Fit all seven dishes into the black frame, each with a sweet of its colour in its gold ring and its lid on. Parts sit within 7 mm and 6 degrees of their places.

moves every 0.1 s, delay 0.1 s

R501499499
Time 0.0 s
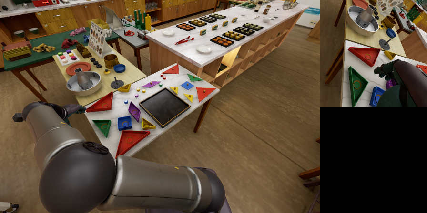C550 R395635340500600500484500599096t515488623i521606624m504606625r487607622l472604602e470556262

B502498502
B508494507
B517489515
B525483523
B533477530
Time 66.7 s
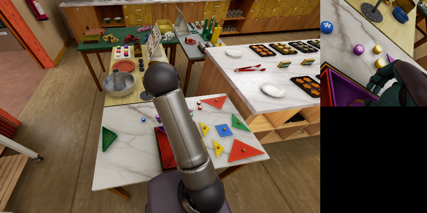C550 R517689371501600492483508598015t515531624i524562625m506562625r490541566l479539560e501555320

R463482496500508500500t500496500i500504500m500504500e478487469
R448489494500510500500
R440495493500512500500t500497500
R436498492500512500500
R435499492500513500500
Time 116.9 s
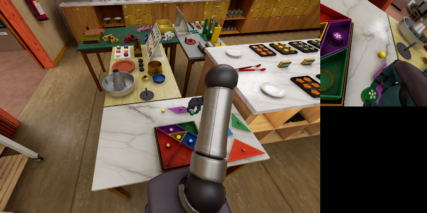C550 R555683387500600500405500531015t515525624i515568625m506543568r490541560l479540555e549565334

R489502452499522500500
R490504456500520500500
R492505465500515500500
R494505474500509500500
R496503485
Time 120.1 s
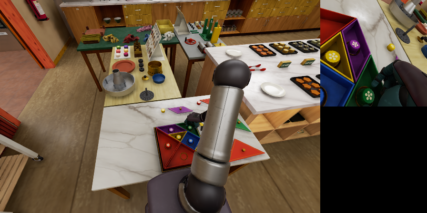C550 R550690368500600500418500557023t515520624i515573625m506543573r490541565l478539559e551558328

R483479516496509503500t500495500i500504500
R474486526495514505500
R468492532494517506500t500496500e484501504
R465497535494519507500
R464499536494519507500m500500501
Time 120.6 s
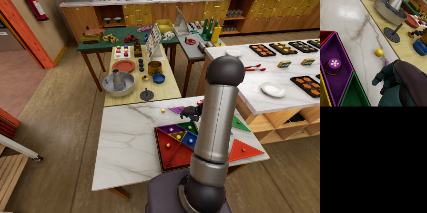C550 R540684379493599493431500572029t515516624i515577625m506543574r490541566l478539559e544556328

R464500536494520507500
R464500536494520508500
R465500536495520508500
R465500536496520509500
R465501535497519509500
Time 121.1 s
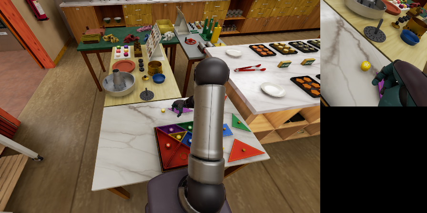C550 R524684395478597488455501589029t515516624i515577625m506543574r490541566l478539559e536561333

R465503534497519509500
R467507532498519509500
R470509529498517508500
R477509522499513506500
R485508515499509504500
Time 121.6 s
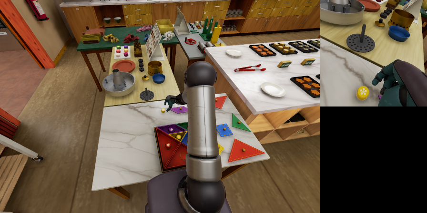C550 R509687408464593492480501598029t515516624i515577625m506543574r490541566l478539559e531567337

R492505508
hold
hold
hold
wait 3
R501498499
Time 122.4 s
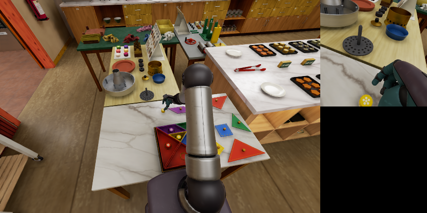C550 R507689411462592493484501599029t515516624i515577625m506543574r490541566l478539559e530569339

hold
hold
hold
R501506500
R501512500501500500500t500505500i500495500
R501521499
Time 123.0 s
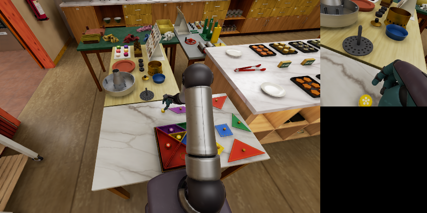C550 R507690411462592493484501599029t515516624i515577625m506543574r490541566l478539559e531570339

R501525499t500505500i500495500
R501525498t500504500i500495500
R500520499t500504500i500495500
R500512499t500504500i500495500
Rt500504500i500495500
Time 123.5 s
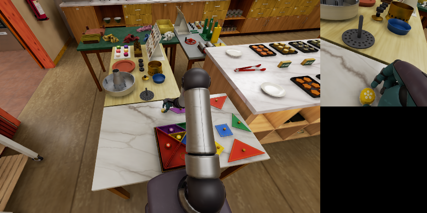C550 R507699411462592494484500599018t515523624i515569625m506543574r490541566l478539559e531577343

Rt500504500i500495500
Rt500501500i500498500
Rt500503499i500496499m500500498r500500498l501500499
Rm500500497r500500497l501500497
Rt500506499i500493499m500500497
Rm500500497r500500497
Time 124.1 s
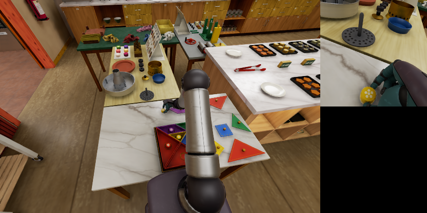C550 R507700411462592494484500599015t515524624i515567626m506543572r490540564l479539557e531577343

Ri501494499m500500497r500500497l500501498
Rm500500497
Rr500501498
Rm500501498l500500499
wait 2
R500493499
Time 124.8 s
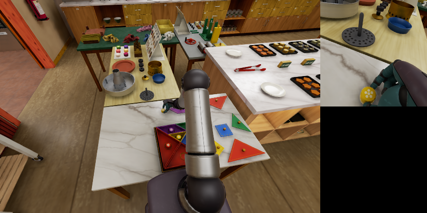C550 R507700411462592494484500599015t515525624i515566626m507544567r490541560l479540554e531577343

R500485499
R500472499
R501462498
R506460491
R513463481
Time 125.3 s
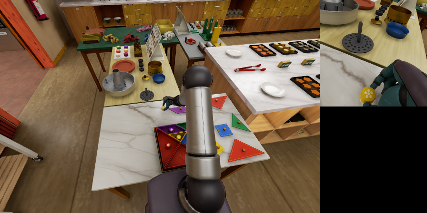C550 R508689410462592494484500599015t515525624i515566626m507544567r490541560l479540554e531569338

R523475467
R531487455
R536496447
R538499445
R537500445
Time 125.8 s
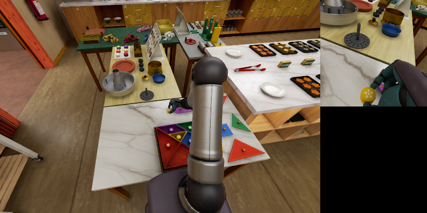C550 R520683392462592494484500599015t515525624i515566626m507544567r490541560l479540554e537558330

R537500445
R538500444
R538500445
R538500445
R537500445
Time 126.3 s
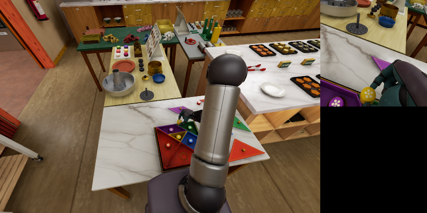C550 R536683368462592494484499599015t515525624i515566626m507544567r490541560l479540554e546553324

R537500444
R537500445
R537499445
R537500446
R535502448
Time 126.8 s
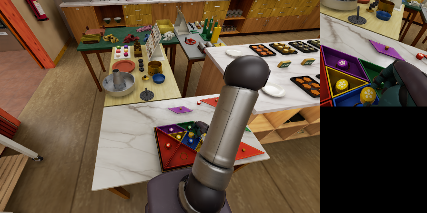C550 R553683345462592494484499599015t515525624i515566626m507544567r490541560l479540554e557552319

R532505452
R525506462
R517506474
R509503486
R503501494
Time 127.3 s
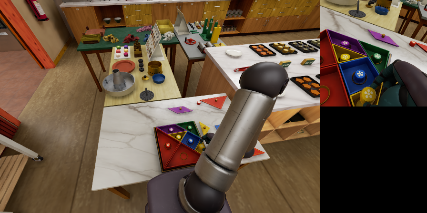C550 R563685329462592494484500599015t515525624i515566626m507544567r490541560l479540554e567555318

hold
hold
R500507499
R499513499
R499520499
R499523500
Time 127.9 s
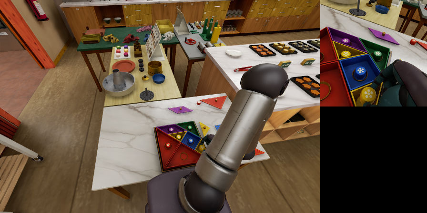C550 R563688329462592494484500599015t515525624i515566626m507544567r490541560l479540554e569559320

R500521500
R500516500
R500509499
hold
hold
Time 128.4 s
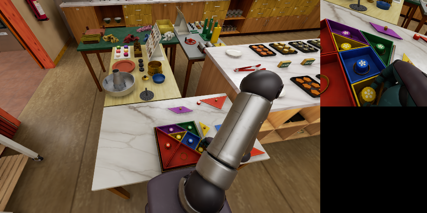C550 R563695329462592494484500599015t515525624i515566626m507544567r490541560l479540554e573565323

hold
Rt501504500i501495499
Rt500501500i500498500
Rt500499500i500501500
Rt500497500i500503500
Rt500497500i500504500
hold
Rt500501500i500503500m500500502r500500502l500500502
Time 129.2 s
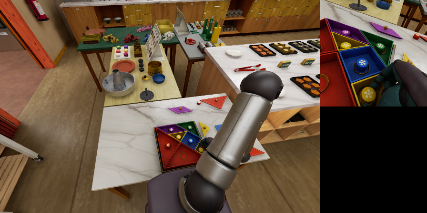C550 R563695329462592494484500599020t515521625i515570626m507544567r490541560l479540554e573565323

Rm500499505r500499503l500499503
R500499499i500500499r500499505
R502495500m500500504r500499503l501499503
R504489500
R507481501m500500502r499500501
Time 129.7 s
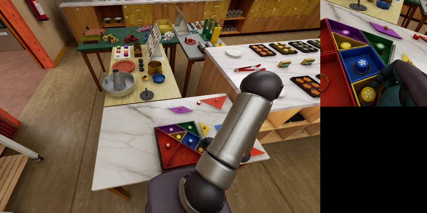C550 R563694329462592494484500599019t515523625i515571625m507544573r491540565l479539558e573564322

R509476503l500500501
R509476515501500499500r500500501
R507479530501500497500t500494499i500506500r500500501
R506486546501499495500t500493499i500507500
R506493557501499494500t500494500
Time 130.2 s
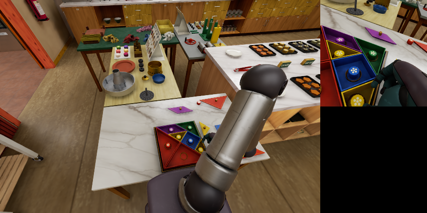C550 R567685336464593494484500599023t515520624i515574625m507543574r490540566l479539559e565556319

R507497564501500493500
R507499565501500492500
R507499566502500492500
R507499565502500492500
R507499565502500492500
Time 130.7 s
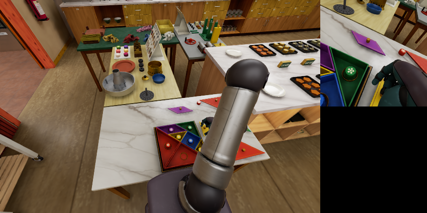C550 R570685364474596495483500598029t515516625i515578625m507543574r490540566l479539559e556557325

R507499565502500492500
R507499565502500492500
R507499565502500493500
R507498565502500493500
R507499565502500492500
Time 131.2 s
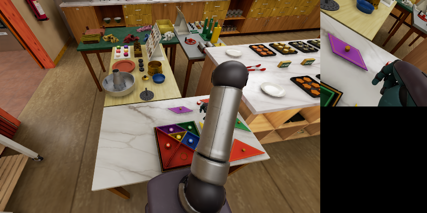C550 R574685393484599497482500598029t515516625i515578625m507543574r490540566l479539559e550565334

R508500565502500492500
R508502564502500492500
R507507561502500493500
R506512555502500493500
R504513542502500495500
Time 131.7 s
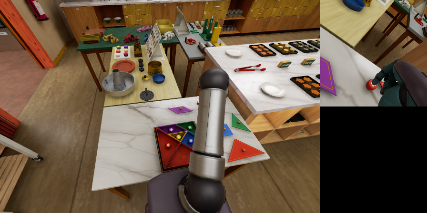C550 R578686421495600499482500598029t515516625i515578625m507543574r490540566l479539559e545580343

R504512528501500496500
R503507513
hold
R500500500
R500499499501500500500
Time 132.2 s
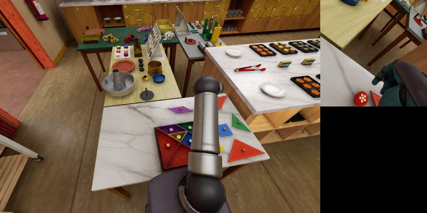C550 R579690431500600499482501598029t515516625i515578625m507543574r490540566l479539559e545587346

hold
R500499499
R500500499
R500505499
R500510499t500507500i499495500e505506501
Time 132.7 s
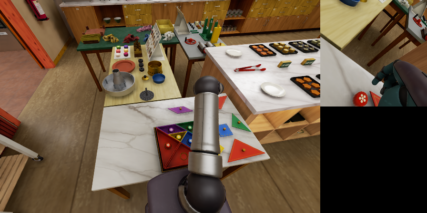C550 R579690431500600500482500598029t515516625i515578625m507543574r490540566l479539559e545587346

R500517499
R500521499t500507500i500496500
R500521498t500505500i500495500
R500518498t500505500
R500510499501500499500t500504500i500496500
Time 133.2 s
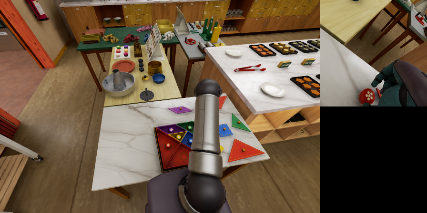C550 R579699430500600500482500598017t515525625i515571625m507543574r490540566l479539559e548593348

Rt500505500i500495500
Rt500501500i500499500
R500500499500500500500t501505498i501496499m500500499r500500499l500501499
Ri501496499m500500497r500500497l500500498
Rt501507498i501494499l501500497
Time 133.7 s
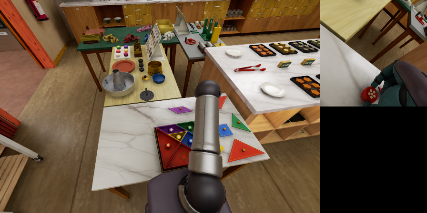C550 R579700431500600500482500598015t515526624i515569625m507543573r490540565l478539558e548593348

R499498499t500506499m500500497r500500497l501500497
R499492499m500500497r500500497
R499483499m500500497l500501498
R500470499
R499460496500501500500m500500498r500501499
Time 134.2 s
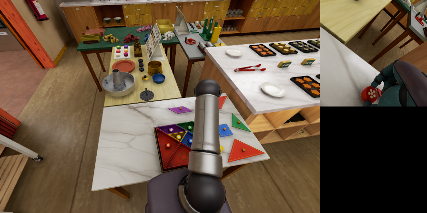C550 R579696431500600500482500598014t515527624i515569625m507543568r490540561l479540555e547590347

R495459486500506500500
R490464474500512500500
R484477459500518500500
R480488449500521500500e481452475
R477497443500523500500
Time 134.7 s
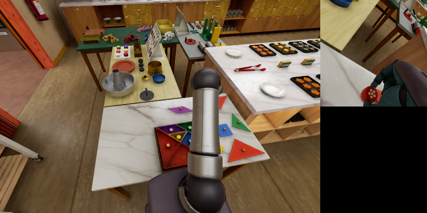C550 R575682419500600501500499600014t515527624i515569625m507543567r490541561l479540555e539571340

R476500441499524500500
R475501439498524500500e462473480
R475502439498524500500
R476501439499523500500
R477500440500524500500
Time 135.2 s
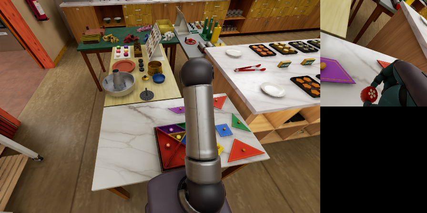C550 R564683393500600500535500594014t515527624i515569625m507543567r490541561l479540555e521559331

R478499441500524500500
R478499442500524500500
R478499442500524500500
R478500442500524499500
R477500442500524500500
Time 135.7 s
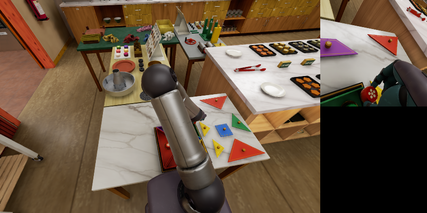C550 R554682368500600500566500575014t515527624i515569625m507543567r490541561l479540555e494560320

R477500442500524500500
R478499441500524500500
R478500441499523500500
R478500442499523500500
R478501442499523500500
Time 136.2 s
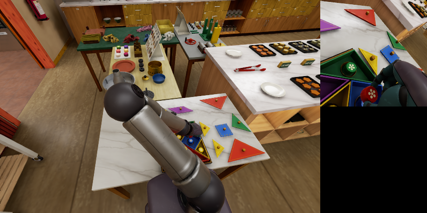C550 R544682343500600500588500547014t515527624i515569625m507543567r490541561l479540555e475561301

R479502444499523500500t501506499r500501499e478500453
R480504448500521500500e484499459
R485505459500516500500e490500470
R489506471500510500500e493501480
R495504484499505500500e496501491
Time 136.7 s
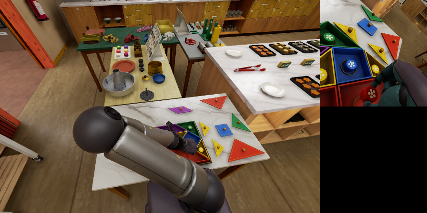C550 R536684323501600501598499520014t515527624i515569625m507543567r490542560l479540555e467561284

Re499500497
hold
hold
R500500500500500501500
hold
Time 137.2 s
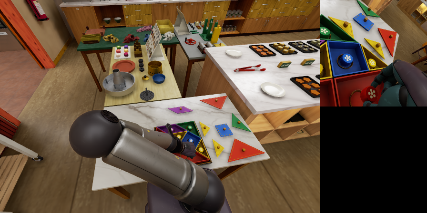C550 R536685321501600500598499518014t515527624i515569625m507543567r490542560l479540555e467562284

R500504499
R500510499
R500517499
R500522499
R501523499
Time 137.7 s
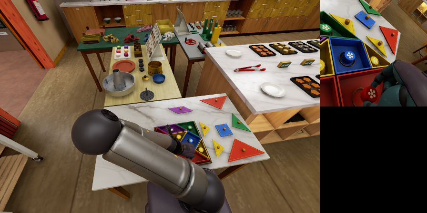C550 R535690321500600500598500518014t515527624i515569625m507543567r490542560l479540555e464566287

R501519499
R501513500
hold
hold
R501500499
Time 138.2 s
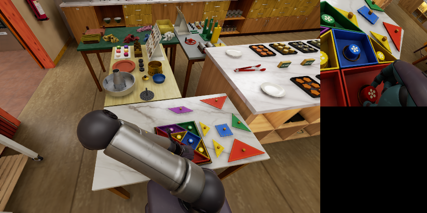C550 R535695321500600500598500518014t515527624i515569625m507543567r490542560l479540555e462572292

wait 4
R502500500
hold
hold
R501500500
hold
hold
Rt501503500i500497500
Rt500499500i500499500
Rt500498500i500502500
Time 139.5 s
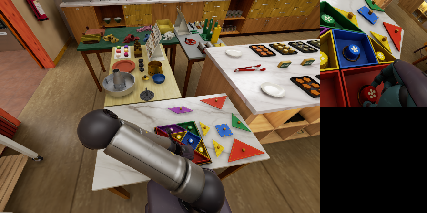C550 R535695321500600500598500518015t515526625i515570626m507543567r490542560l479540555e462572292

Rt500496500i500504500
Rt500496500i500504500
Rt500496500m500500501r500500501l500500501
Rt500497500i500501500m500500504r500500502l500500502
Rm500500505r500500503l500499504
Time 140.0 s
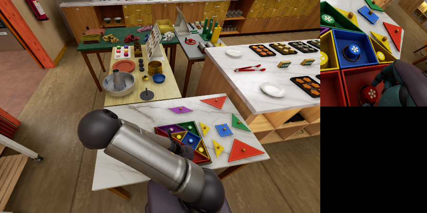C550 R535695321500600500598500518022t515521624i515574626m507543568r490541561l478540555e462572292

R501497499m500500505r500500503l501499503
R501492499
R501485500m499500502r500500502l500500502
R501478500
R501476500l500500501
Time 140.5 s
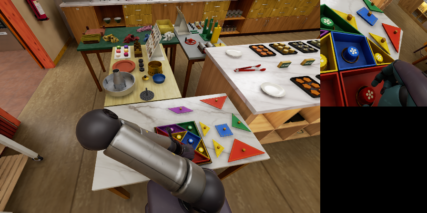C550 R535691321500600500598500518023t515520625i515574626m506543574r490541564l479539559e464567289

R501477499r500499501
R501482499
R501487499
R500492500
Rr500500501
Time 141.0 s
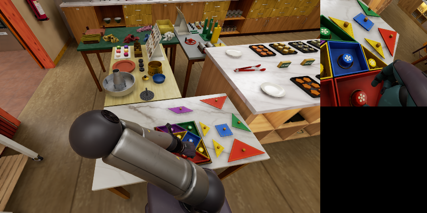C550 R535683321500600500598500518023t515520625i515574626m506543574r490541565l479539560e467560282

hold
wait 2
Rt500496501i500505501m500500505
Rt500487501i502515501m499504521
Rt500476500i505525500m499525542
Rt500473498i505522499m499549545
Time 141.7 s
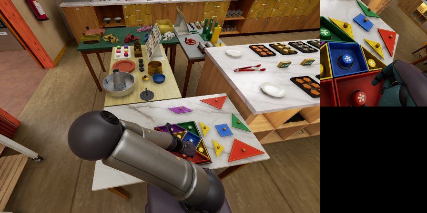C550 R535683321500600500598500518035t515513626i516584627m505544587r490541566l479539560e467560282

Rt500479498i506516498m501558530
Ri504508498m501539510
Ri503504499m501521500
Rm501507499
hold
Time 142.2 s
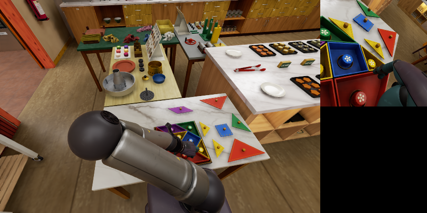C550 R535683321500600500598500518096t515488623i523605624m506604625r490541566l479539560e467560282

R502500500t500510501i500495501m500493500
R508500503500499500500t500516501i500489501m500488500
R516500508500498500500t500515501i500487501m500488500
R530500517500495500500t500512500i500489500m500488500
R543500526500492500500t500513500i500489500m500488500
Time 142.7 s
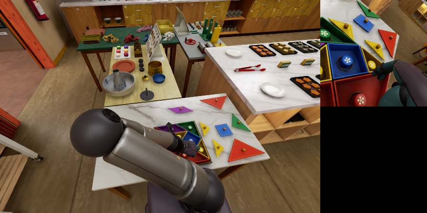C550 R538683323500600500598500520075t515503624i523593626m506594625r490541566l479539560e469561288

R554500532500490500500t500514500i500489500m500488500
R559501535500490500500t500513500i500489500m500488500
R561501535501489500500t500510500i500489500m500488500
R561501535501489500500t500507500i500488500m500488500
R561500535501489500500t500501500i500498500m500499500r500500499l500500499
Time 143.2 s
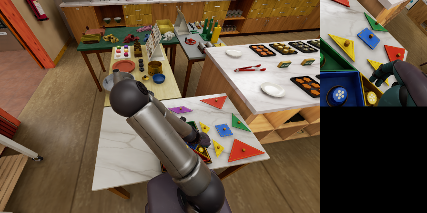C550 R561684337500600499594500534040t515521624i523577626m506575625r490541566l479539560e487562317

R561500535501489500500t500501500i500495500m500496500r499500500l501500500e561502543
R561500535501489499500t500502499i500497499r500500499l500500499e562503535
R561501535500489499500t500504499i500495499m500496499r500500497l500501498e564502529
R560501536500489500500t500502500i500498500m500499500r500499500l500500501e567501522
R560503535501489500500t500503500i500498500m500499500r500500499l500500499e569503517
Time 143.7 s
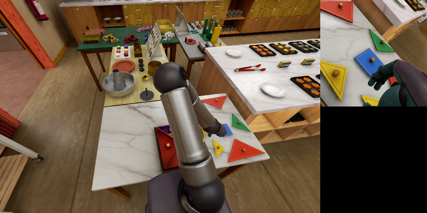C550 R587684353500600499587500550030t515525624i523569625m506570625r490540564l479539558e516562332

R558507533501489500500t500500501i500501500r500500502l500500501e566508514
R553512530501490500500t500499500i500501500l500500501
R541513524501493500500i500501500
R527512516501495500500m500501500
R514507508
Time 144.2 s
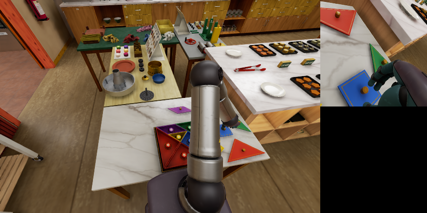C550 R609689366500600500579501562030t515524624i523570625m506569625r490540566l478539560e540566336

R505503502500499499500
hold
hold
hold
hold
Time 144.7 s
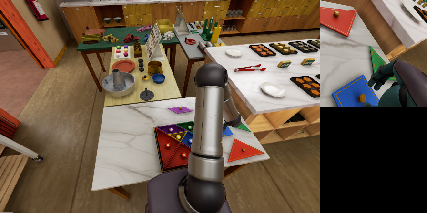C550 R611690367500600500578500563030t515524624i523570625m506570625r490540566l478539560e541567337

hold
hold
R499499499
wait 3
R500503499
R500508499t500504500i500496500m500495500
R499515499
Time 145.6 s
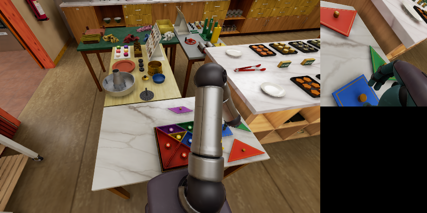C550 R611691367500600500578500563029t515525624i523569625m506569625r490540566l478539560e540569338

R499519499i500496500
R499519499t500503500i500496500m500495500
R500515499t500503500i500496500m500495500
R500509499t500503500i500496500m500495500
Rt500503500i500496500m500495500
